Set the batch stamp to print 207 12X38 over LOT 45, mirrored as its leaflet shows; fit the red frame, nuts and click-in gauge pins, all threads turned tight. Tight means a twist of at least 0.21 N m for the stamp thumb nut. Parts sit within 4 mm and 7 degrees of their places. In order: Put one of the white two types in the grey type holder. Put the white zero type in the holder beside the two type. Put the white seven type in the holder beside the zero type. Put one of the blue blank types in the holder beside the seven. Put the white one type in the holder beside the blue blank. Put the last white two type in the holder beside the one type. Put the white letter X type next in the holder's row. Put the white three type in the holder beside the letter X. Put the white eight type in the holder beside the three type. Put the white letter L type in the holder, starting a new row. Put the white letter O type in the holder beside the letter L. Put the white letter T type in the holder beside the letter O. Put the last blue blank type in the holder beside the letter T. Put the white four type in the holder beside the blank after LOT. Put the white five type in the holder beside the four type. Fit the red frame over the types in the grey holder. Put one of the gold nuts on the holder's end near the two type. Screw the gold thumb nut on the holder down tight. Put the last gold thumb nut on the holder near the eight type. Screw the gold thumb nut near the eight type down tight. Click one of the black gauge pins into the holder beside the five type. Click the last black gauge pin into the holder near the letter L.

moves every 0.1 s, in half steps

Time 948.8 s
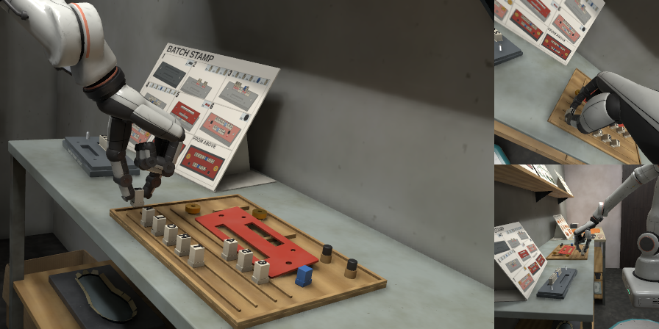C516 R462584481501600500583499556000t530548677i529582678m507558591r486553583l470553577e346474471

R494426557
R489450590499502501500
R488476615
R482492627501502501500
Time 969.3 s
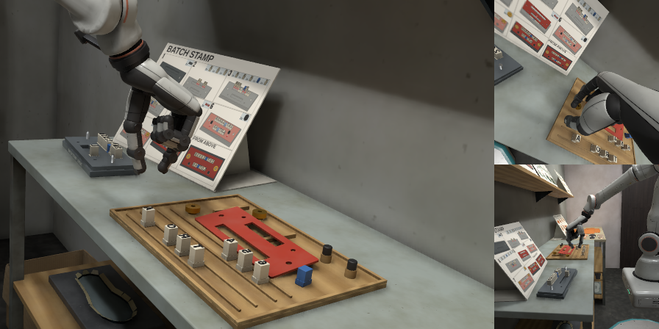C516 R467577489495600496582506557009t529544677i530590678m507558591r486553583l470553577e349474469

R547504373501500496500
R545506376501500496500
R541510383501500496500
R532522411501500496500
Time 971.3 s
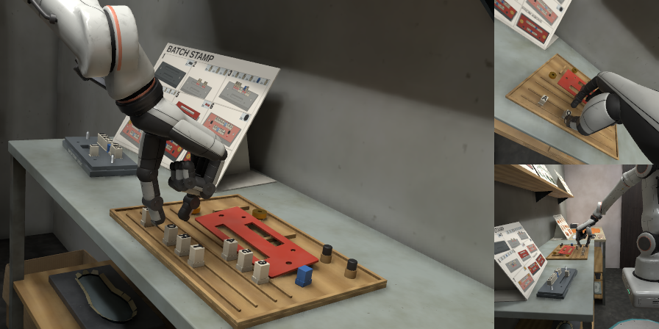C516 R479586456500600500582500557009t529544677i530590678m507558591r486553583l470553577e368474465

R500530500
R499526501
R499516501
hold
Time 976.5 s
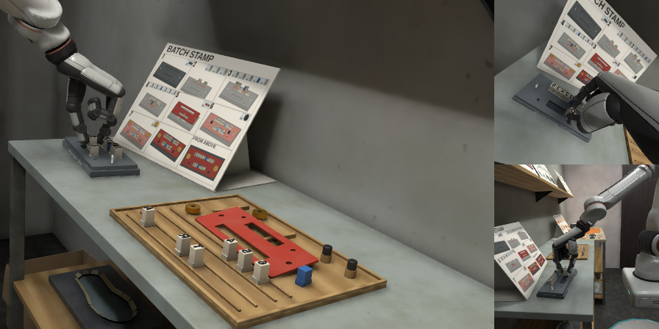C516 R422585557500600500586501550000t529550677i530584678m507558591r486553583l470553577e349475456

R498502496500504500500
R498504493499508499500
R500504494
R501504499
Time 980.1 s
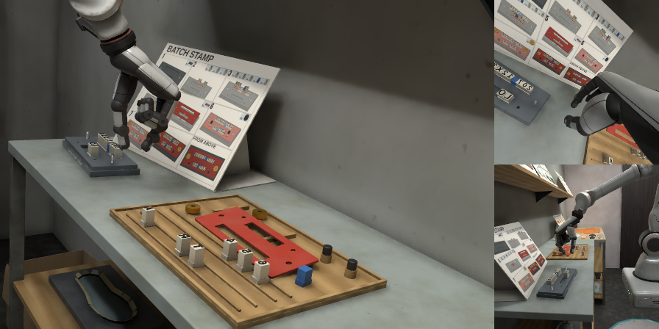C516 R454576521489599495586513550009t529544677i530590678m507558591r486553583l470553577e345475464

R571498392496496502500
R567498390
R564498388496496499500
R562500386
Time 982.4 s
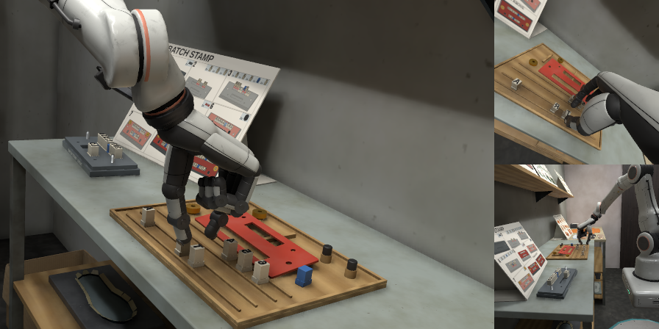C516 R491584439500600500582500557009t529544677i530590678m507558591r486553583l470553577e381478457

hold
hold
hold
R499512501
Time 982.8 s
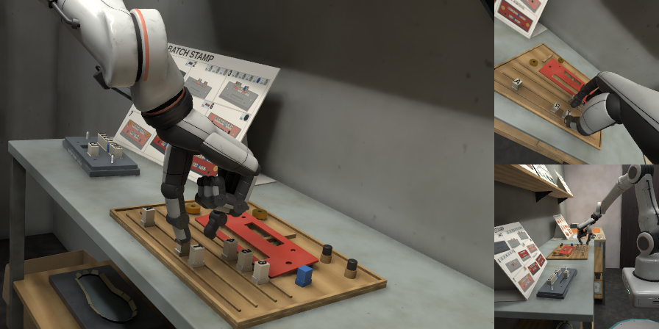C516 R490584439500600500582500557009t529544677i530590678m507558591r486553583l470553577e381478457

R501526501
R501530501
R499526501
R497514500
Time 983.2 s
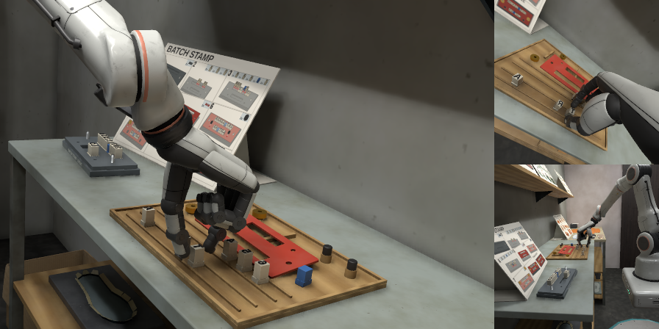C516 R491590440500600500582500557009t529544677i530590678m507558591r486553583l470553577e384479456

R499504501
hold
hold
Rt500506500i500493500
hold
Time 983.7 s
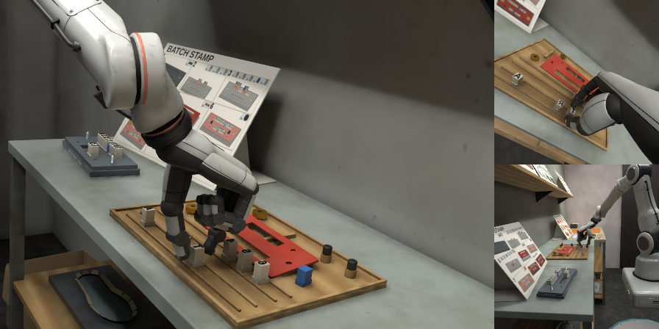C516 R491591440500600500582500557007t529545677i530588678m507558591r486553583l470553577e384479456

hold
hold
Rt499502500i499497500
Rt499503499i499495500
Rt498503499i499494500
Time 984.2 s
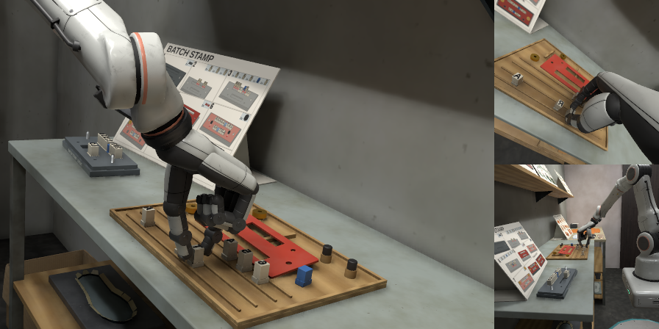C516 R491591440500600500582500557001t529548678i530583679m507558591r486553583l470553577e384479456

Rt499504498i499494499
Rt500505498i500494498
Rt502506498i501500499
hold
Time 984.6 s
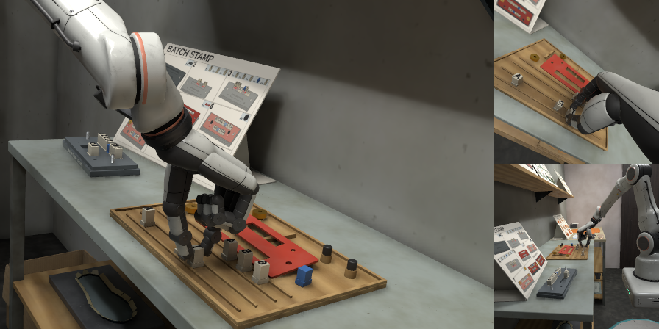C516 R491591440500600500582500557000t528549677i530583679m507558591r486553583l470553577e384479456

hold
R500474500
R496448504
R486430528t499498501
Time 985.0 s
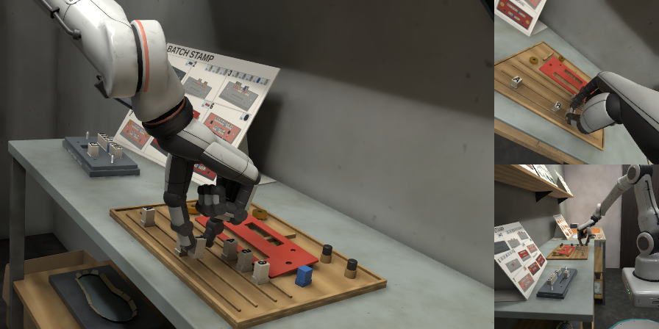C516 R491587440500600501582500557000t529550676i530585679m507558591r486553583l470553577e381478457

R475432558499502501500t499497502i499495498
R461452588496502504500t498497502i499493497
R452478610497502506500t499500501i499494497
R448494620497502506500t500504499
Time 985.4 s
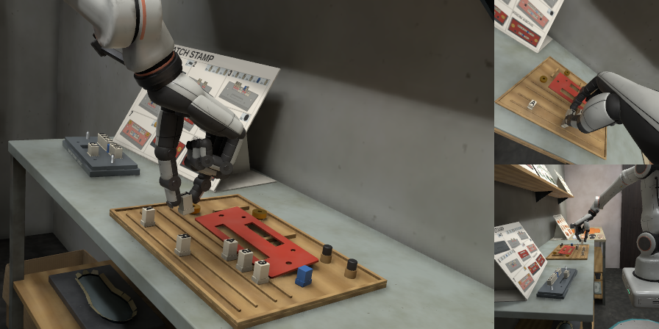C516 R483576457498600498583503556003t528545679i529580677m507558591r486553583l470553577e368474466

R448496620497502506500t502508497i500498500
R448494617499502504500
R448494617500502506500
R447494619500502506500
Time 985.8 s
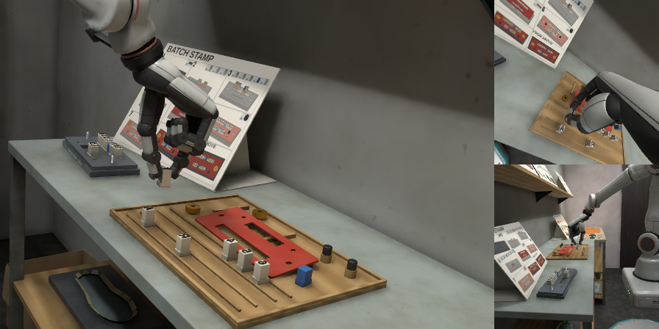C516 R471575483494600496584507554000t529549677i530583678m507558591r486553583l470553577e353474469

R448496617499502504500
R448496617499502504500
R447494616502502504500
R441496614
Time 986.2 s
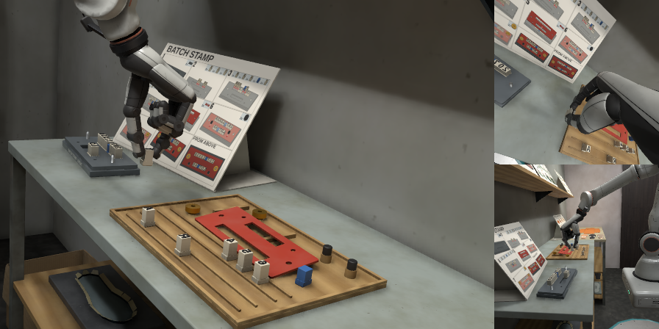C516 R461574505492599493585511552000t529549677i530583678m507558591r486553583l470553577e345475466

R436498612503502503500
R432500608504502501500
R428500607504502498500
R422502602506502497500
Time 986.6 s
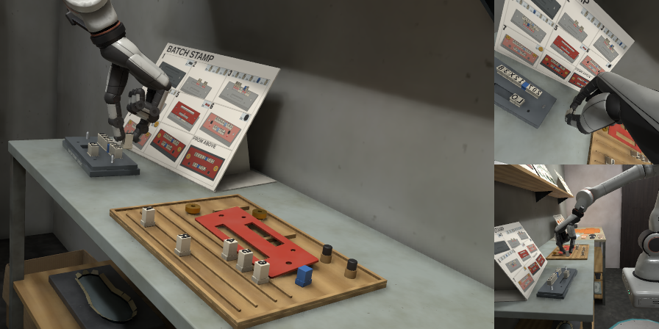C516 R445574532492600494586510551000t529549677i530583678m507558591r486553583l470553577e343475460

R417506601507502495500
R414506598508502494500
R414510592508502494500
R425524578508502497500
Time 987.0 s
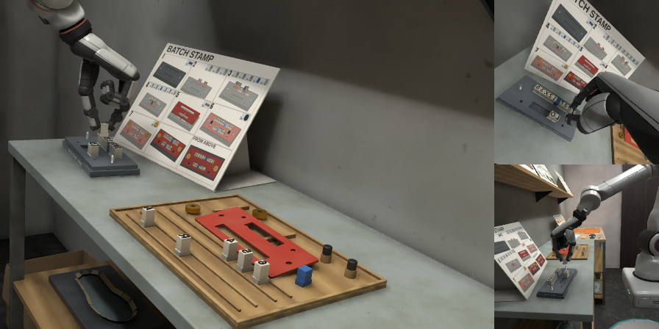C516 R427575554499600497587503550000t529549677i530583678m507558591r486553583l470553577e347476454

R441538560507500498500
R469546529506500500500
R493544499
R505528488
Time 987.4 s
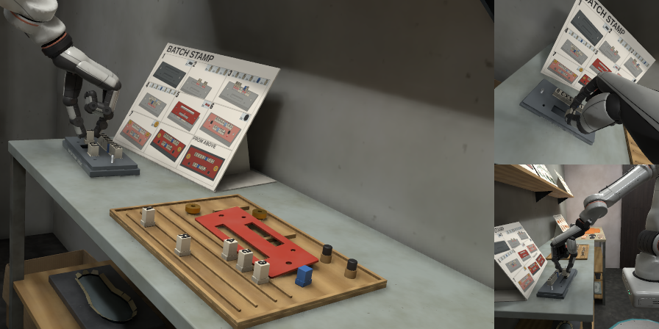C516 R420584561501600500587500549000t529549677i530583678m507558591r486553583l470553577e351475457

hold
hold
hold
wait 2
R503500497
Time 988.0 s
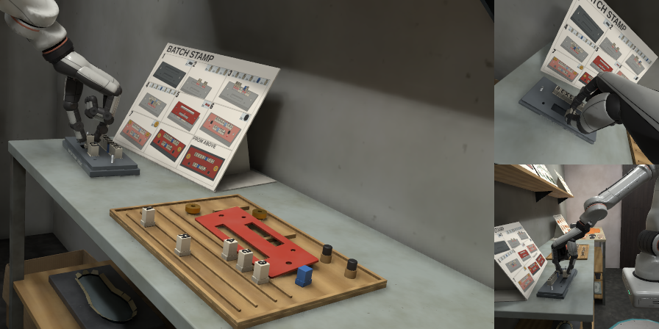C516 R420585561500600501587500549000t529549677i530583678m507558591r486553583l470553577e351475457

hold
hold
hold
R503502497499500499500
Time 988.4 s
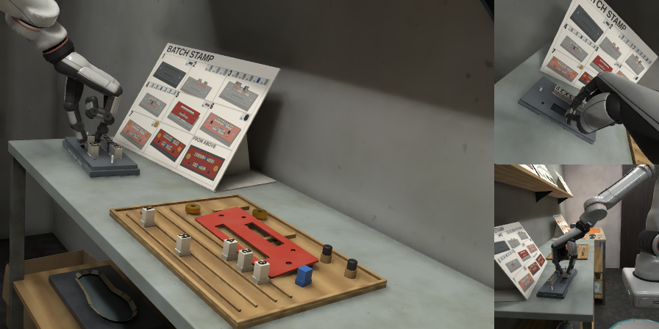C516 R420585560500600501587500549000t529549677i530583678m507558591r486553583l470553577e351475457

R503506497497500497500
R503508497496500499500
R503508500
R503508500
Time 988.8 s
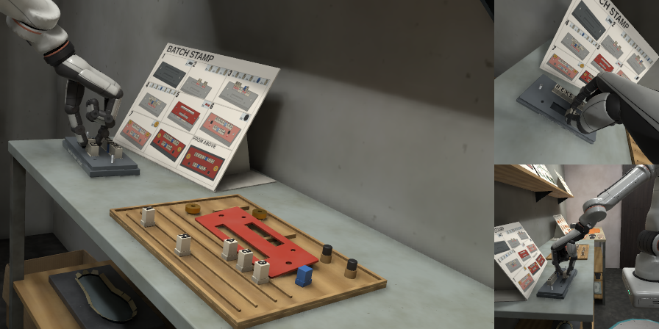C516 R421587560501600498587500549000t529549677i530583678m507558591r486553583l470553577e352474459

R500508497
R500508497
R501506496
hold
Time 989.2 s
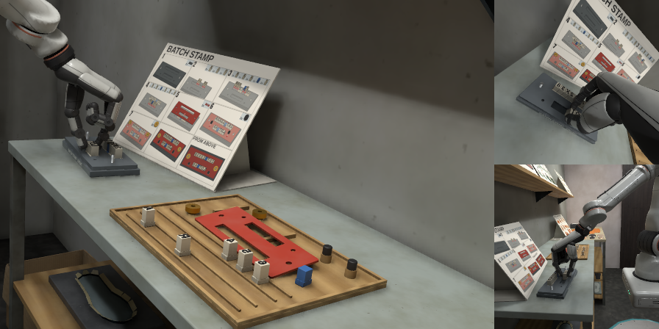C516 R421589560501600498587500549000t529549677i530583678m507558591r486553583l470553577e352474460

hold
hold
R500500500t503495500i500507500
Rt505491500
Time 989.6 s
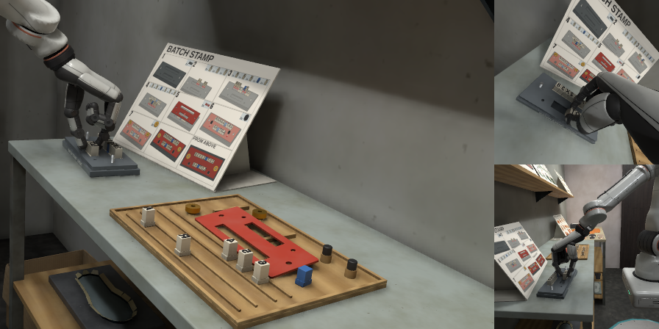C516 R421589560501600498587500549004t531546677i530586678m507558591r486553583l470553577e352474460

Rt506489500i499507500
Rt500497500i500503500
Rt497503500
Rt497505500i501501501
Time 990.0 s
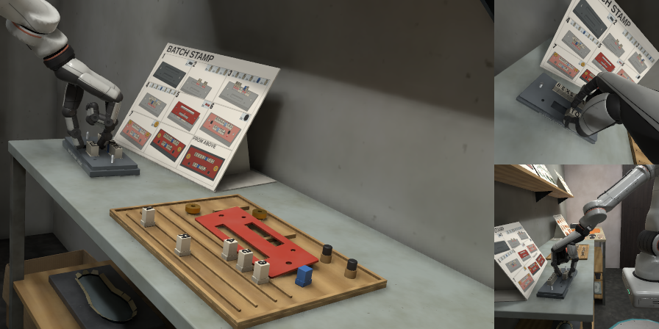C516 R421589560501600498587500549010t532542677i529590678m507558591r486553583l470553577e352474460

Rt498504500i501499501
Rt499502500i501497501
Ri500496500
Ri500499500
